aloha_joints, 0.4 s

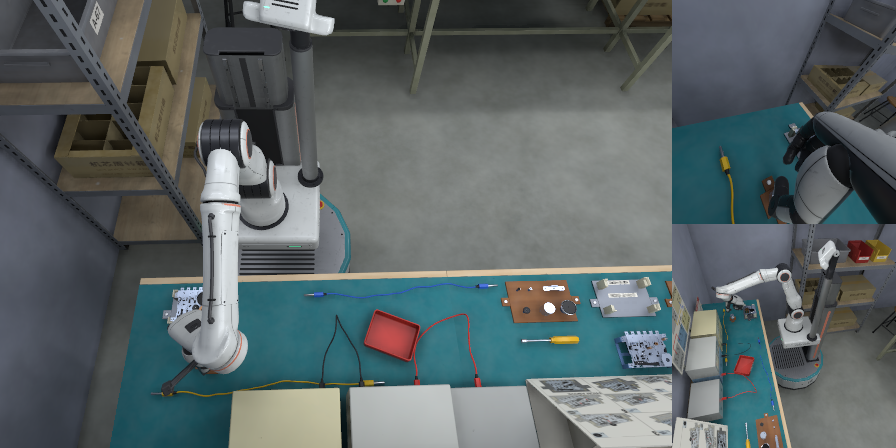R joints -1 14 97 -60 104 118, 561 -116 70, 25 -9 -96, -74 -66 -13, 10, tips 24 44 154, 25 90 156, 9 61 105, -14 57 93, -30 55 85. Torso joints 304. Base. Camera 731 222 1164, -44 1 -90, 1 100 1
[-0.022, 0.253, 1.688, -1.055, 1.822, 2.066, 0.08, 0.024, 0.044, 0.154, 0.025, 0.090, 0.156, 0.009, 0.061, 0.105, -0.014, 0.057, 0.093, -0.030, 0.055, 0.085, 0.304, 0.000, 0.000, 0.000]

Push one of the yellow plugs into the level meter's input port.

[0.036, 0.533, 1.355, -1.125, 2.030, 2.112, 0.08, 0.024, 0.044, 0.154, 0.024, 0.090, 0.156, 0.008, 0.062, 0.105, -0.014, 0.057, 0.093, -0.030, 0.056, 0.084, 0.304, 0.000, 0.000, 0.000]
